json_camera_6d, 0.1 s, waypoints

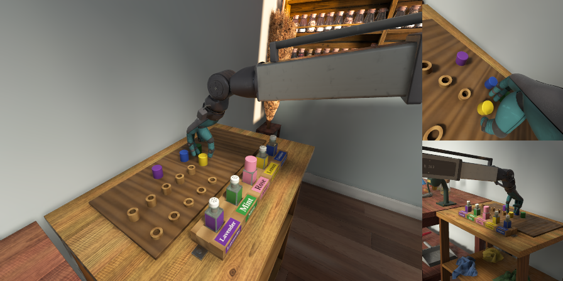R -28 39 620, 17 92 34, -78 -9 62, 45, tips 15 18 122, 24 80 123, 6 76 123, -9 31 78, -18 32 70. Camera 367, -2 -89 -46
{"arm": {"position": [-0.028, 0.039, 0.620], "rotation": [-0.607, 0.372, -0.702, -0.776, -0.086, 0.625], "gripper": 0.045, "thumb": [0.015, 0.018, 0.122], "index": [0.024, 0.080, 0.123], "middle": [0.006, 0.076, 0.123], "ring": [-0.009, 0.031, 0.078], "little": [-0.018, 0.032, 0.070]}}

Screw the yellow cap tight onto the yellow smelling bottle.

{"arm": {"position": [-0.028, 0.049, 0.625], "rotation": [-0.618, 0.368, -0.695, -0.768, -0.091, 0.634], "gripper": 0.041, "thumb": [0.015, 0.019, 0.122], "index": [0.024, 0.079, 0.123], "middle": [0.006, 0.071, 0.123], "ring": [-0.009, 0.031, 0.078], "little": [-0.018, 0.032, 0.071]}}
